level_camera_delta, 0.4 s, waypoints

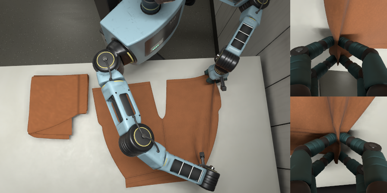R 249 1152 -89, 13 99 2, 98 -13 12, 1, tips 18 -10 130, 19 7 131, -19 3 131, -19 -15 130. L 310 1114 334, 2 100 0, -99 2 -12, 0, tips 18 4 130, 19 -13 130, -19 -9 130, -19 7 131. Base. Camera 1188, 0 98 22, 100 0 0

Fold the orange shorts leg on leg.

R492473497503500481499t500523487i500465473m500467473r500533480 L470437495501500498499t500477485i500534478m500535476r500466474 B500500500
